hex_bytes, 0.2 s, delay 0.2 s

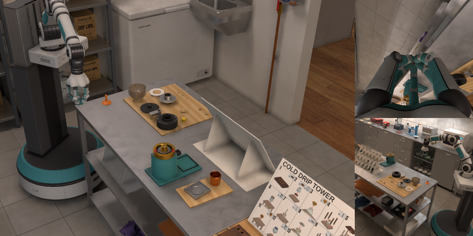R -462 1135 1903, -2 99 -12, 99 4 17, 6, tips 0 -12 145, 11 -4 144, 6 8 144, -7 9 144, -10 -3 144. Base. Camera 2146, 1 54 84, 100 -1 0

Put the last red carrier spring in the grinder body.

8017F87FD800800800FFF80080080080080080080080080080080080080080080077B69586D
